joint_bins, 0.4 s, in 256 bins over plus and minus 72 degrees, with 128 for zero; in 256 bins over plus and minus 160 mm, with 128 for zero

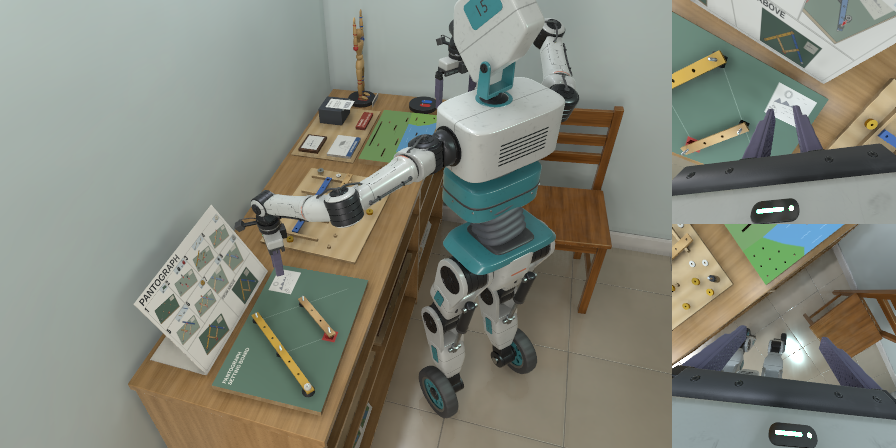R joints 109 37 -89 105 -72 98 -111, 417 -143 331, 0 0 -100, 0 -100 0, 128. L joints 82 109 -103 87 -86 70 59, 217 668 101, -1 0 -100, 99 -15 -1, 32. Torso joints 391. Base. Camera -998 996 1344, 69 -31 -66, -47 -88 -8

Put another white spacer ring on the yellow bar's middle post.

128 128 128 128 128 128 128 255 127 98 134 112 129 132 123 63 128 128 128 128
